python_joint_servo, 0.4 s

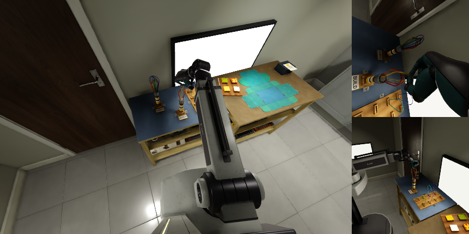R joints -1 98 23 23 -66 -68, 645 73 302, 27 -19 -95, 52 86 -2, 0, tips 17 39 104, 20 53 102, 7 34 79, -8 30 71, -17 31 63. Torso joints 705. Base. Camera 24 166 892, 55 -4 -84, -8 -100 0
arm.servo_j([-0.015, 1.717, 0.023, 0.403, -1.148, -1.186])
arm.gripper.move(0.000)
arm.move_thumb(0.017, 0.039, 0.104)
arm.move_index(0.020, 0.053, 0.102)
arm.move_middle(0.007, 0.034, 0.079)
arm.move_ring(-0.008, 0.030, 0.071)
arm.move_little(-0.017, 0.031, 0.063)
torso.move(0.705)
base.move(0.000, 0.000, 0.000)

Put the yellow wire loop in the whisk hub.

arm.servo_j([-0.017, 1.712, 0.023, 0.403, -1.143, -1.188])
arm.move_thumb(0.018, 0.039, 0.102)
arm.move_index(0.020, 0.051, 0.101)
arm.move_ring(-0.009, 0.030, 0.070)
arm.move_little(-0.016, 0.031, 0.064)
